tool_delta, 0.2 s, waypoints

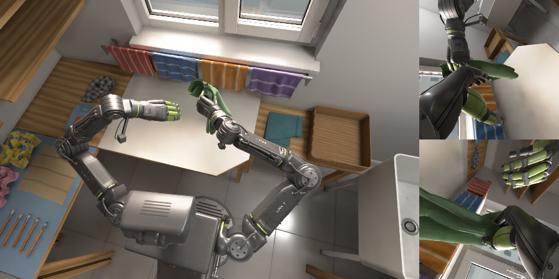R -41 706 482, 22 37 90, -97 -1 24, 1, tips 14 36 126, 19 51 126, 5 52 126, -12 46 120, -28 53 109. L -229 720 414, 7 88 48, -99 1 14, 90, tips 15 6 124, 21 -99 126, 4 -99 125, -12 -100 122, -28 -99 105. Base. Camera 1887, -6 92 39, 100 7 0

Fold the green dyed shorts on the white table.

R497499507503501501499t503528489i500484493m500493497r499500500l501499500 L518498525504490506499t500500500m500500500r499500499l500500500 B500500500
